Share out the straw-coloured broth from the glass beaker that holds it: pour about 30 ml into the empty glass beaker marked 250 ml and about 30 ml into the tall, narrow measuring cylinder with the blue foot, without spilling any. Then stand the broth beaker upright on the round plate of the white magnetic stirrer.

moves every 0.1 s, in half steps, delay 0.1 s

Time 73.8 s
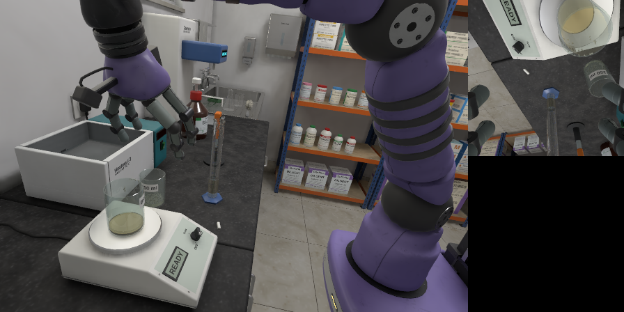C524 R471543354516593534409501541100t518442647i518558647m482558647r482442647e544491335

hold
hold
hold
hold
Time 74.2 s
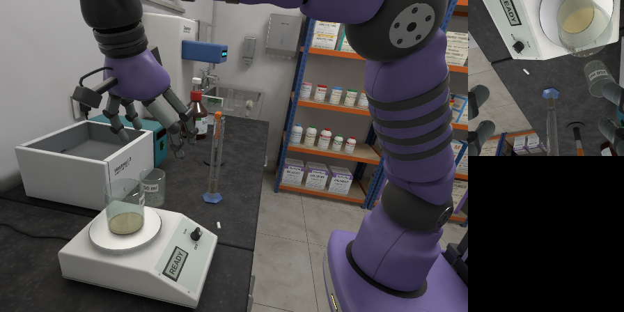C524 R471543354516593534409501541100t518442647i518558647m482558647r482442647e544491335

hold
hold
hold
hold
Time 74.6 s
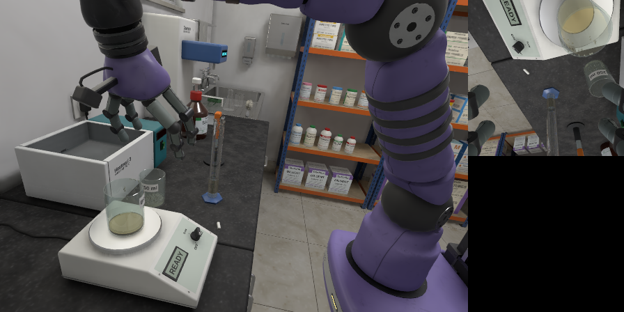C524 R471543354516593534409501541100t518442647i518558647m482558647r482442647e544491335

hold
hold
hold
hold
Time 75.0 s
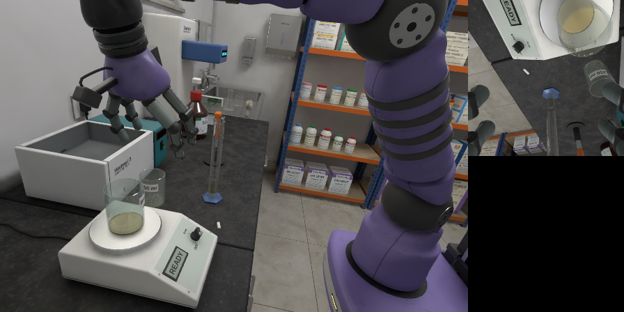C524 R471543354516593534409501541100t518442647i518558647m482558647r482442647e544491335

done
